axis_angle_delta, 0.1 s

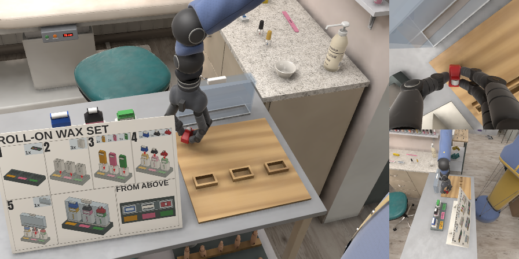R 750 -155 920, -3 -1 -100, -93 -37 3, 18, tips 0 -20 174, 15 21 177, -15 21 177. Base. Camera 119 511 1831, 48 -53 -70, -71 -71 5

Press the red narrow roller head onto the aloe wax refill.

position: 1.4 1.4 5.1; rotation: 0.01 0.01 -1.00 5.5; gripper: 0.4; thumb: 0.0 3.7 -2.1; index: 0.0 -3.1 -1.4; middle: 0.0 -3.1 -1.4
base: 0.0 0.0 0.0
